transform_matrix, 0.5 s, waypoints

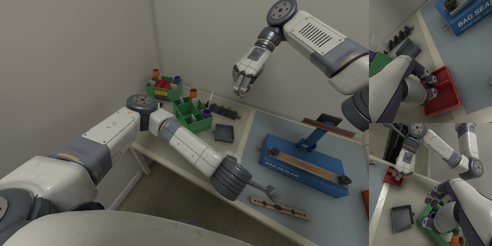R 567 -95 253, 0 0 -100, -81 58 0, 26, tips 15 26 124, 24 67 125, 6 68 125, -10 40 66, -22 39 60. L 352 -96 33, 0 -1 -100, -98 21 0, 0, tips 15 -38 124, 24 -51 126, 7 -53 125, -9 -40 61, -21 -39 55. Base. Head 14 49. Camera 126 19 537, 64 16 -75, 24 -97 0
right matrix: -0.582 -0.813 0.002 0.567 -0.813 0.582 -0.003 -0.095 0.001 -0.004 -1.000 0.253; gripper: 0.026; thumb: 0.015 0.026 0.124; index: 0.024 0.067 0.125; middle: 0.006 0.068 0.125; ring: -0.010 0.040 0.066; little: -0.022 0.039 0.060
left matrix: -0.215 -0.977 0.004 0.352 -0.977 0.215 -0.006 -0.096 0.005 -0.005 -1.000 0.033; gripper: 0.000; thumb: 0.015 -0.038 0.124; index: 0.024 -0.051 0.126; middle: 0.007 -0.053 0.125; ring: -0.009 -0.040 0.061; little: -0.021 -0.039 0.055
base: 0.000 0.000 0.000
head: 0.240 0.851

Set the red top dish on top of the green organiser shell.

right matrix: -0.582 -0.813 0.004 0.567 -0.813 0.582 0.003 -0.094 -0.004 -0.002 -1.000 0.253; gripper: 0.027; middle: 0.006 0.067 0.125; ring: -0.010 0.040 0.067; little: -0.021 0.039 0.060
left matrix: -0.215 -0.977 0.004 0.360 -0.977 0.215 -0.006 -0.084 0.005 -0.005 -1.000 0.093; thumb: 0.017 -0.052 0.119; index: 0.021 -0.043 0.122; middle: 0.006 -0.046 0.122; ring: -0.009 -0.040 0.058; little: -0.021 -0.040 0.053
head: 0.238 0.851
